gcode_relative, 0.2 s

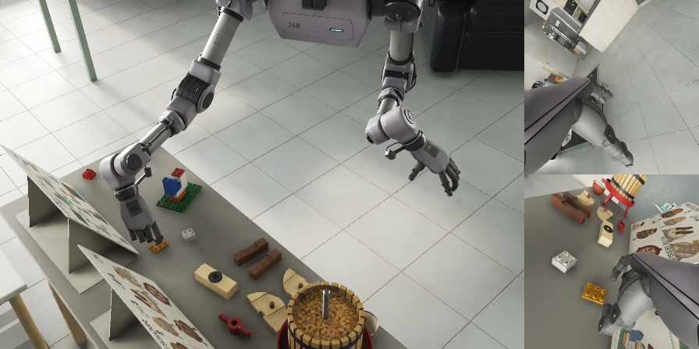R 585 -338 45, -1 -1 -100, 60 80 -1, 28, tips 16 17 108, 24 76 110, 5 44 74, -11 40 66, -27 38 60. L 203 379 111, -18 7 -98, -23 -97 -3, 96, tips 15 12 123, 26 -105 124, 5 -106 125, -16 -106 122, -40 -102 103. Base. Camera 1498 397 1212, -70 -29 -65, -34 94 -5

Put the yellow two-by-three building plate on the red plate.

T1 G91 G1 X2.3 Y1.8 Z-4.4 A-0.6 B0.0 C1.2 S27.5
